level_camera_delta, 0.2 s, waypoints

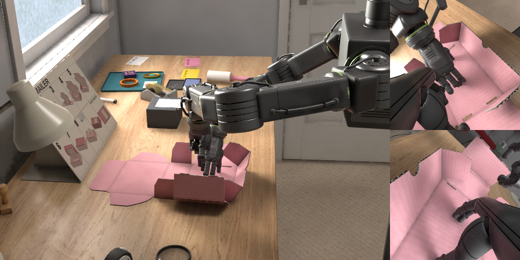R 39 825 1433, -1 100 -1, -36 -1 -93, 68, tips 13 -1 104, 20 80 105, 5 80 105, -8 34 56, -18 33 50. L 11 727 1337, -5 91 -40, -11 -41 -91, 34, tips 13 -3 92, 13 -64 92, 6 -36 60, -9 -35 52, -18 -33 48. Base. Camera 1590, -1 43 90, 100 2 0

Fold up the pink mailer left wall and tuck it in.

R502514501502499498502t500502500i500501501m499508502r500500500l500500500 L498500498500500500498t500496499i500499500m500500501r500501502l500500500 B500500500
